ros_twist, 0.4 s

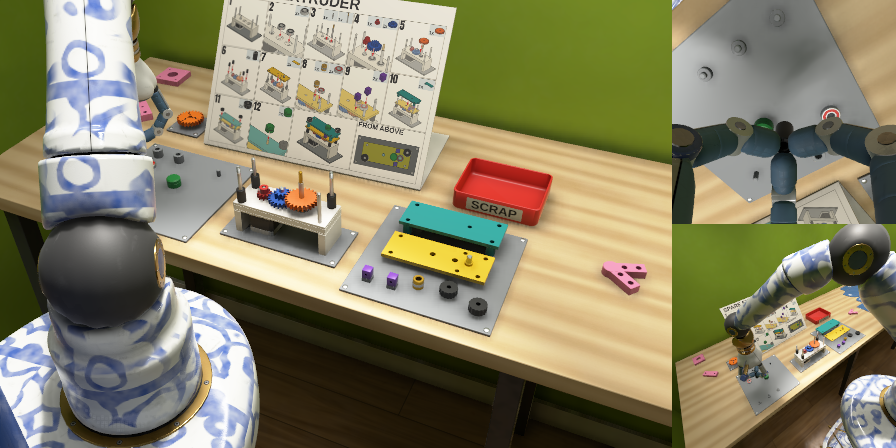R 507 259 86, 1 1 -100, 95 32 1, 8, tips 0 -12 133, 10 6 133, -10 6 133. Base. Camera -343 -363 694, 75 25 -62, 31 -95 -1

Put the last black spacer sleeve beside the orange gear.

twist: {linear: {x: -0.051, y: -0.215, z: 0.083}, angular: {x: -0.02, y: -0.01, z: 0.14}}
gripper: {position: 0.000}
thumb: {thumb_x: 0.000, thumb_y: 0.000, thumb_z: 0.000}
index: {index_x: 0.000, index_y: 0.000, index_z: 0.000}
middle: {middle_x: 0.000, middle_y: 0.000, middle_z: 0.000}
cmd_vel: {linear: {x: 0.000, y: 0.000}, angular: {z: 0.000}}
